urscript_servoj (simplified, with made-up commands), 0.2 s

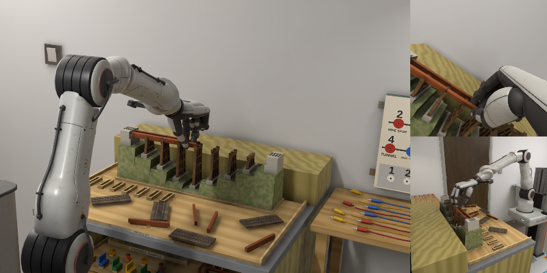R joints -9 14 98 -32 14 29, 788 110 1036, 35 2 -94, 94 2 35, 2, tips 21 55 177, 34 79 178, 8 79 178, -14 60 79, -31 60 72. Torso joints 428. Base. Camera -714 -717 1597, 85 43 -30, 46 -89 3
servoj([-0.1541, 0.2450, 1.7117, -0.5623, 0.2372, 0.5116])
rq_move(251)
set_thumb([0.021, 0.055, 0.177])
set_index([0.034, 0.079, 0.178])
set_middle([0.008, 0.079, 0.178])
set_ring([-0.014, 0.060, 0.079])
set_little([-0.031, 0.060, 0.072])
set_torso([0.428])
set_base([0.000, 0.000, 0.0000])

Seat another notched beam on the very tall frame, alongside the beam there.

servoj([-0.1541, 0.2473, 1.7104, -0.5612, 0.2372, 0.5109])
rq_move(255)
set_thumb([0.023, 0.075, 0.170])
set_index([0.032, 0.068, 0.175])
set_middle([0.008, 0.070, 0.174])
set_ring([-0.014, 0.061, 0.079])
set_base([0.000, 0.000, 0.0001])
